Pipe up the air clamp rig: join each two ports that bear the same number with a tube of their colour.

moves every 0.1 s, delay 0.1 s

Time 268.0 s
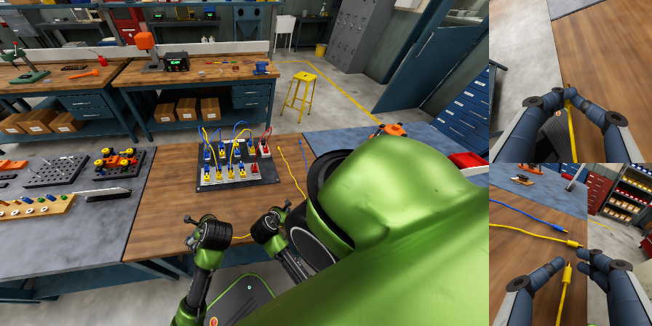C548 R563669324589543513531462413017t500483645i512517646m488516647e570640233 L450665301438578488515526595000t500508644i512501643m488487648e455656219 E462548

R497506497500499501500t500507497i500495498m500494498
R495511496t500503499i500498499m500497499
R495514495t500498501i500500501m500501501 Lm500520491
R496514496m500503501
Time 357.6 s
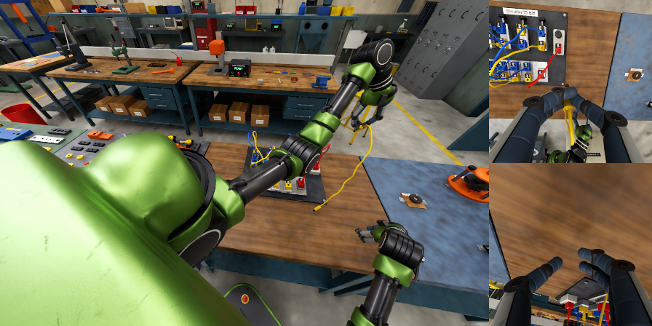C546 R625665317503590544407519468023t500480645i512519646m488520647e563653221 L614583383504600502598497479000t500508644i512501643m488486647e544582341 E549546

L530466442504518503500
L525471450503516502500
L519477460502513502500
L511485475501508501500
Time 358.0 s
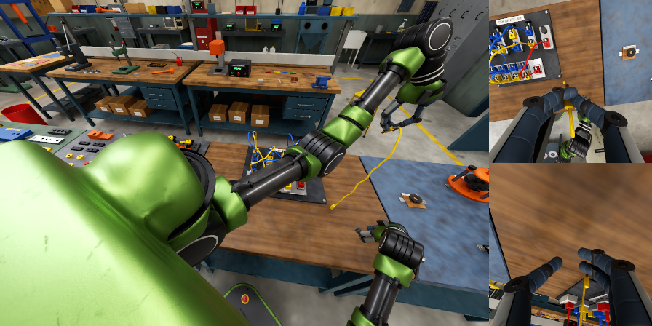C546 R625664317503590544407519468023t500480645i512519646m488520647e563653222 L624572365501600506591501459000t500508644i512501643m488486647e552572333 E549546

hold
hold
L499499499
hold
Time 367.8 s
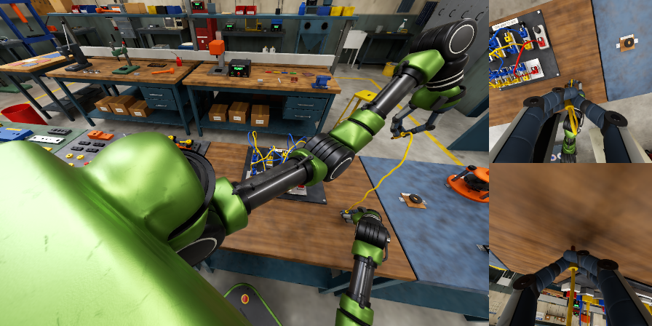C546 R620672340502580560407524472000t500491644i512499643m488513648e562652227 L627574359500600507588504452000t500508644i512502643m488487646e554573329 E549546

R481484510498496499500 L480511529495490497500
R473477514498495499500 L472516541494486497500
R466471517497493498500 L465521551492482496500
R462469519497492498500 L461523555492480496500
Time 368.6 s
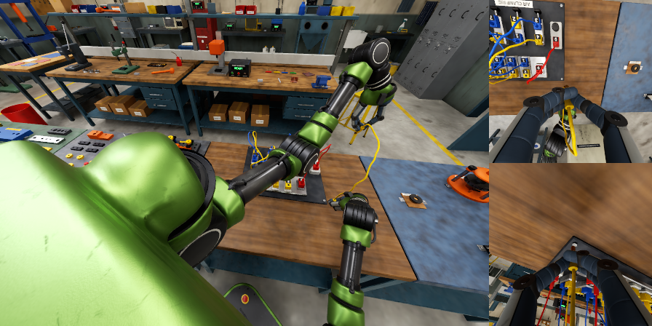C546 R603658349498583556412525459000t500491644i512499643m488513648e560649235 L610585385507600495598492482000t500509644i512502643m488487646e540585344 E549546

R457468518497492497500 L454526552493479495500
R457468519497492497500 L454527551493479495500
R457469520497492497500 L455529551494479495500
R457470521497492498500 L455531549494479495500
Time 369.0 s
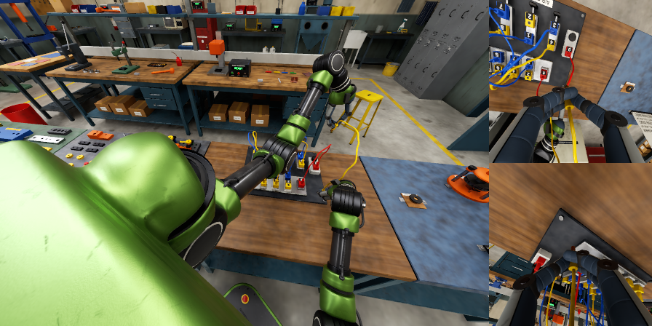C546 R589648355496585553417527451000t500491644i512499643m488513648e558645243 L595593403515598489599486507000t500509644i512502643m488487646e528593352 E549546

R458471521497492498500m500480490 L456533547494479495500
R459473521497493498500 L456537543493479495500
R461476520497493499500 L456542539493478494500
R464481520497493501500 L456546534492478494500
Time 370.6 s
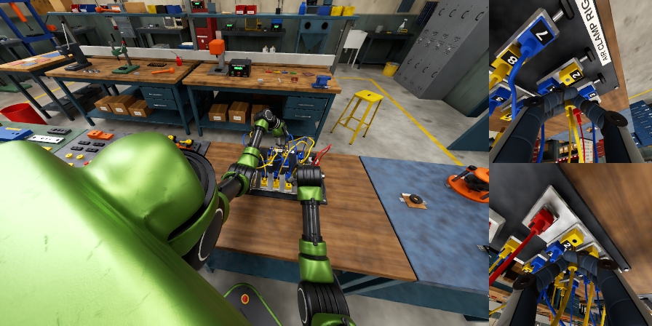C546 R559651373485590541429519432000t500491644i512498643m488513647e550636257 L560651433541590482571481568000t500509644i512502643m488487646e498622350 E549546

L500500498
hold
Lt500490496m500517493
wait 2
Rt500508497m500480490
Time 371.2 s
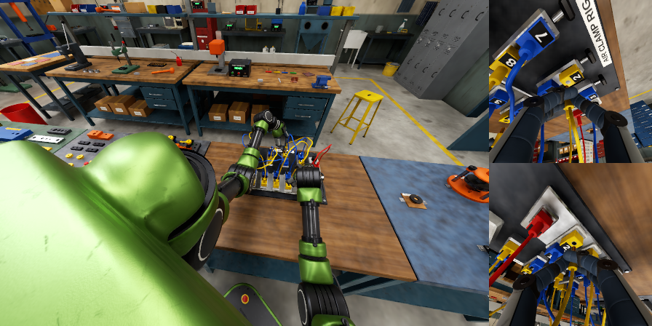C546 R559652373485590541429519432000t500491644i512498643m488513647e550636257 L560652433541590482571481568000t500509644i512502643m488487646e498622350 E549546

R500498498 L501498498
hold
hold
L500498498
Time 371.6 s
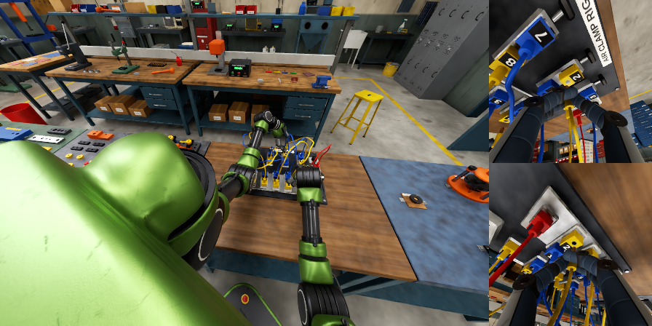C546 R559652373485590541429519432000t500490645i512498643m488512647e550636257 L560652433541590482571481568000t500509644i512502643m488487646e498622350 E549546

R500499498
hold
Rt500510496i500499499
R500500499 L500500498
R501503499 L501503498
R501506500 L502506499
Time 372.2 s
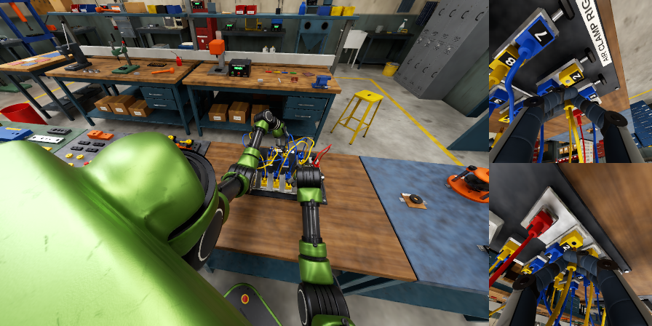C546 R559652372485590541429519432000t500490645i512498643m488512647e550636257 L560652433541590482571481568000t500509644i512502643m488487646e498622350 E549546

R501508500 L503508499
R500507500 L503507499
R500506500 L503506499
R499504500 L502504498
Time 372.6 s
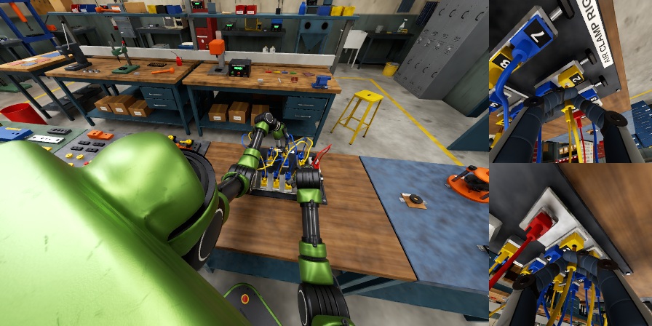C546 R559654373485590541429519432000t500490645i512498642m488512647e550637256 L561654433541590482571481568000t500509644i512502643m488487646e498622350 E549546

R499504501 L502504497
R498503501 L502503497
R498503501 L502503496
R499503500 L501503497
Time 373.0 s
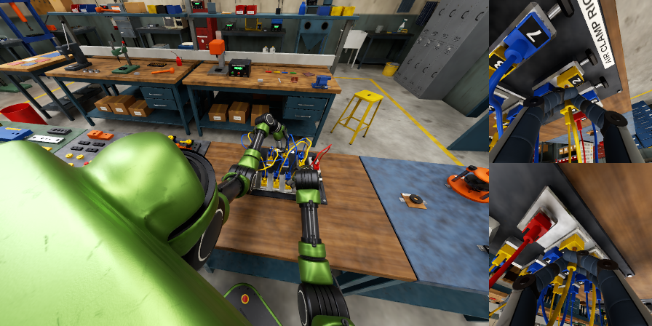C546 R559656373485590541429519432000t500490645i512498642m488512647e550637256 L562656433541590482571481568000t500509644i512502643m488487646e499623350 E549546

R500503498 L500503498
R500503497 L499503499
Lt500488495i500505498m500518492
Rt500514494i500496498m500479490 Lt500485493i500508496m500520491
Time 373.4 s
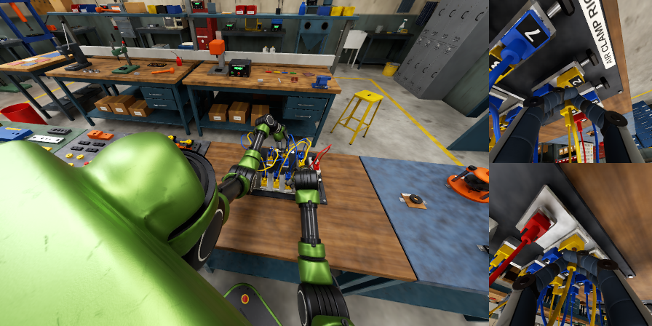C546 R559657374485590541429519432000t500490645i512498642m488512647e550637256 L562657433541590482571481568000t500509644i512502643m488487646e499623350 E549546

Rt500517491i500494496m500477488 Lt500482490i500510494m500523489
Rt500520489i500492495m500474486 Lt500479488i500512493m500525487
Rt500522488i500490494m500472485 Lt500477486i500513491m500527485
R500502499t500526485i500488493m500469482 Lt500475484i500515490m500530483
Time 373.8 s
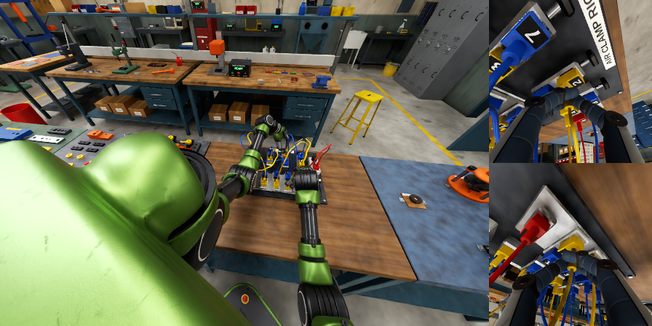C546 R559657374485590541429519432000t500491644i512497641m488512646e550637256 L562657433541590482571481568000t500508644i512503643m488487646e499623350 E549546

R500503499i500488493 L500503498t500475485
R500506500m500468482 L501505499i500514491
R500507500 L501507499
R500509500 L501508499
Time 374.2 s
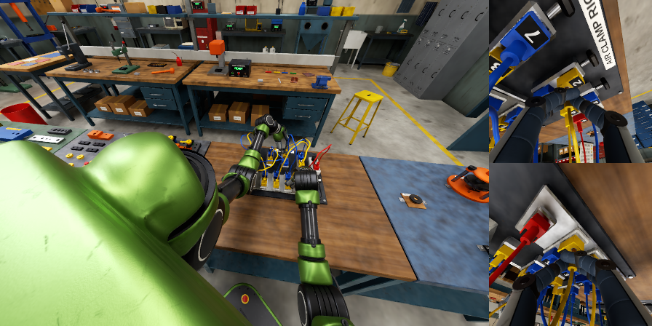C546 R559657374485590542429519432000t500491644i512495641m488512646e550637257 L562657433541590482571481568000t500507643i512505642m488487646e499623350 E549546

hold
R500508499
L500504498
hold
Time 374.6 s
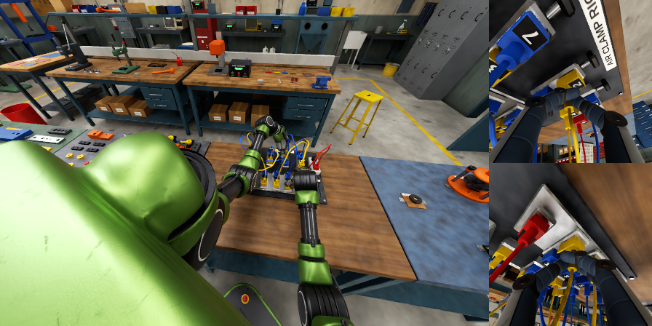C546 R559658375485590542429520432000t500491644i512495641m488512646e551637257 L562659434541589482571481568000t500507643i512505642m488487646e499622351 E549546

hold
hold
R500501498t500513494i500495497m500482493 L500501498t500487494i500507496m500516493
R500499498t500499500i500499500m500499500 L500498498t500501500i500501500m500501500
R500498498500500500500t500499500i500501500m500501500 Lt500501500i500499500m500499500
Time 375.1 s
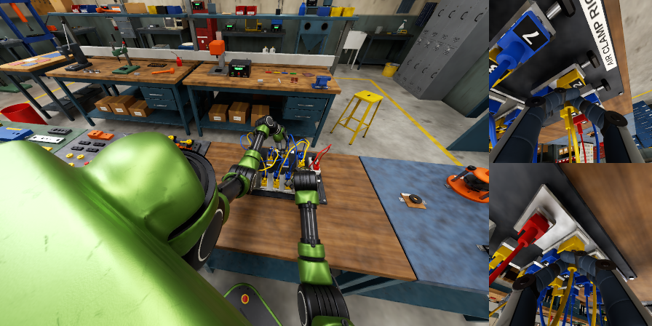C546 R559658375485590542429520432000t500491644i512495641m488512647e551637257 L562659434541589482571481568000t500507643i512504642m488486646e499623350 E549546

R500498498499500500500t500498500i500503500m500502500 L500497498500500501500t500502500i500498500m500498500
R500494498495500499500t500497500i500504500m500503500 L501494497502500505500t500503500i500496500m500497500
R500489498491500497500t500499499i500504500m500503499 L501489496504500509500t500502500
R499485498487500496500t500499500 L502485495506500513500i500497500m500498500
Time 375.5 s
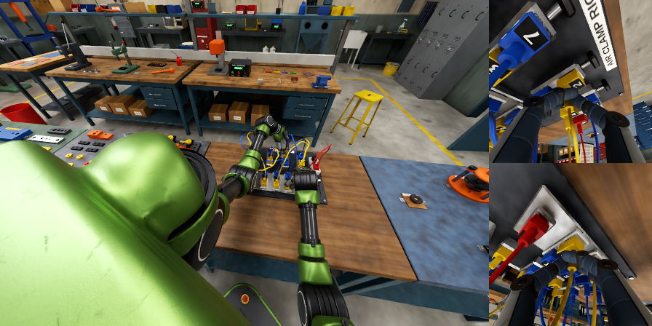C546 R559658374485590541429519432000t500488644i512497641m488515647e550637256 L562658433540590482571482568000t500510644i512502642m488484647e499623349 E549546

R499486498486500495500 L502484495506500513500t500503501i500489502m500501500
R499489498t500499500i500509502m500499500 L502488496505500510500t500503501i500489503m500503500
Rt500498501i500512504 L501493498t500503501i500490503
Rt500497501i500512504 Lt500502501i500493502
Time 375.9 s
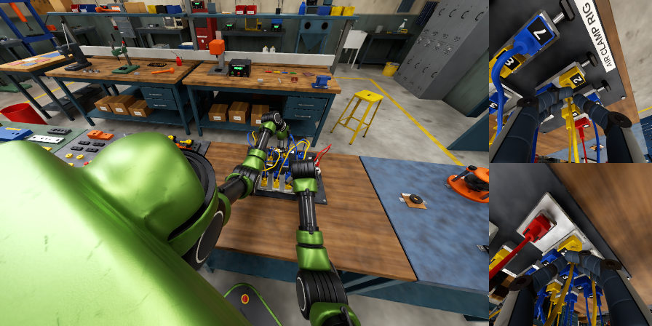C546 R559654373489596527430512430006t500487644i512502642m488517646e549630264 L562654432527596488573488567008t500513644i512493644m488483647e502622348 E549546

R500499498499500500500i500508503 Lt500502501i500495501
Ri500505502
Ri500503501 Li500498501m500499500
Lt500501500
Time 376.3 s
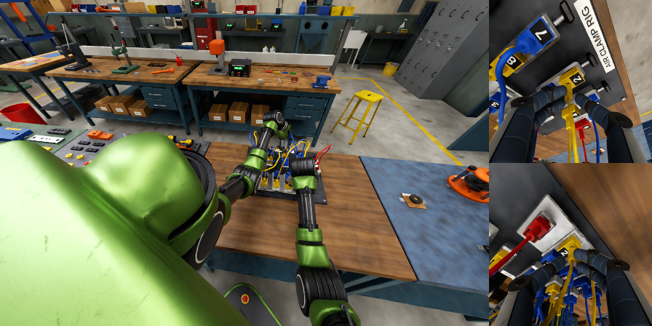C546 R559654373490596525430511429013t500484645i512513646m488516646e549629264 L562654432525596489574488567013t500516645i512486646m488485647e503622348 E549546

Li500499501
Rt500503500i500497500m500496500 Lt500496500i500504500m500504500
R499499499501499500500t500504500i500496500 Lt500495500i500505500m500505500
Rt500504500i500496500m500495500 L500499497t500495500i500505500m500505500
R499500499t500504500i500496500m500495500 Lt500495500i500505500m500505500
Rt500504500i500496500m500495500 Lt500495500i500505500m500505500
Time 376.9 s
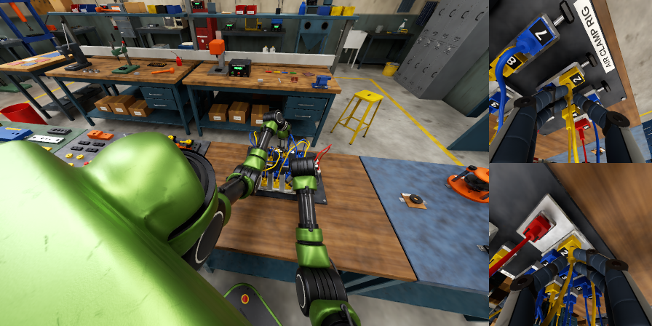C546 R558654373490596525431511429008t500487645i512512646m488512646e549630264 L562654432525596489574488567006t500512645i512489647m488488647e503622348 E549546

Rt500504500i500496500m500495500 Lt500495500i500506500m500505500
Rt500504500i500496500m500495500 Lt500495500i500506500m500505500
R500501499t500504500i500496500m500499500 L499501498t500494500i500506500m500501500
R500503499t500505500i500495500 L499503499t500494497i500504498m500506497
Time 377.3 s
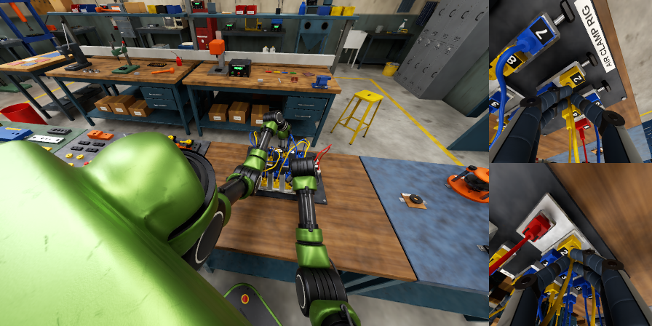C546 R558654373489596526431511429000t500491645i512508646m488508647e549630264 L563654432525596489574488567000t500508646i512494647m488491647e503622348 E549546

R501506499t500506500i500495500m500500499 L500507499499500500500t500491495i500506497m500510496
R501510499t500500499i500495500 L500510499t500492497m500509497
R501513499t500506497i500496498m500492497 L500512500t500492497m500510497
R500516499t500506497i500496498 L499515500m500509497
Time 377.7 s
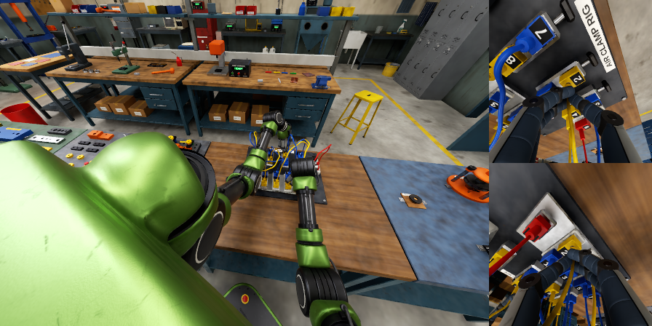C546 R559654374489596526431512429000t500494646i512504647m488510647e550630265 L563654433526596489574488567000t500506645i512498646m488491648e503622349 E549546

R500517499i500497498 L500518500t500493497
R501520499 L500520500
R501523499 L500523499
R501526499 L499525499
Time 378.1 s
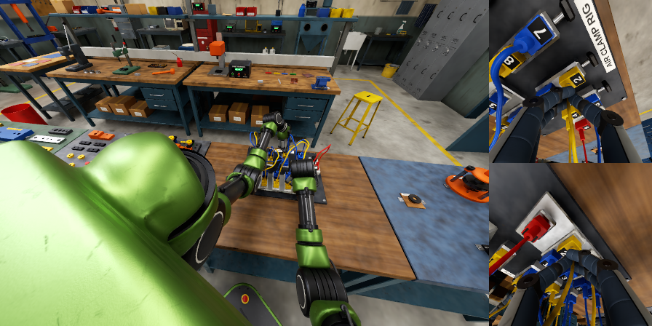C546 R559655376489596528431513429000t500494645i512502646m488509647e550630266 L563655434526596489573487567000t500506645i512498646m488492647e504622351 E549546

R500527498 L499525498
R500527498 L498528498
R500528498 L499528499
L499528499
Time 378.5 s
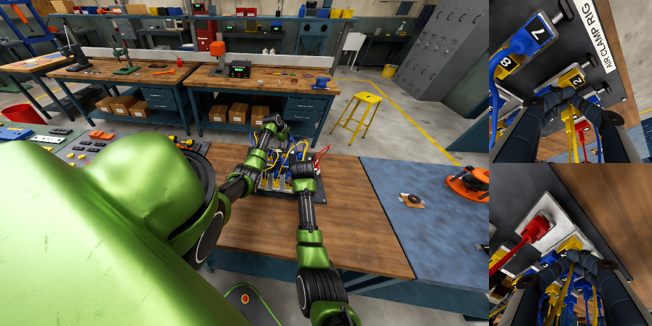C545 R560657377489595529431514429000t500493645i512502646m488509646e551630267 L564656435527596490573486567000t500506645i512498646m488492647e504622352 E549546

hold
hold
R500512499498500500500t500505499i500500499m500495499 L500512499499500501500t500495499i500500499m500505499
R500499499500500500500t500494501i500510501m500505501 L500498498500500500500t500506500i500490501m500495500
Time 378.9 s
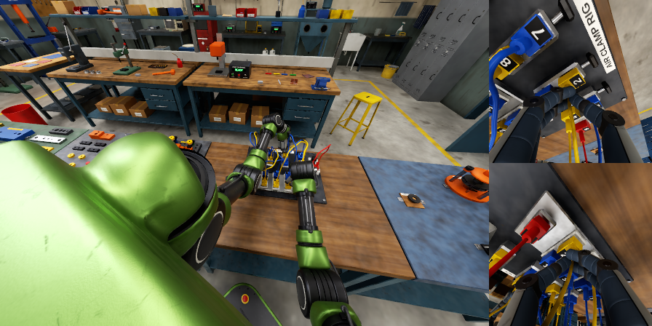C545 R560657377489595530431514429000t500493645i512502646m488508646e551631267 L564656435527596490573486567000t500507645i512499646m488492647e504622352 E549546

R500496499t500483501i500522501m500516500 L500495498t500518501i500478501m500484500
Rt500479501i500524501m500519500 Lt500522501i500476501m500480500
R499495497t500482500m500520500 Lt500518500m500479500
R498493495t500491500m500510500 L498493495t500509500m500489500
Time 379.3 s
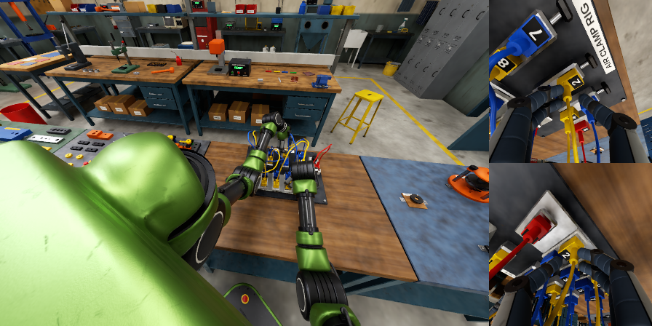C546 R559656374489595529430514429029t500476646i512522647m488522646e549631262 L563656432527596489573487567029t500524646i512478647m488478647e502623347 E549546

R499491495t500497500m500503500 L497491497t500503500m500497500
R501487495 L497486500
R504475493 L493475503
R506462489 L490462505
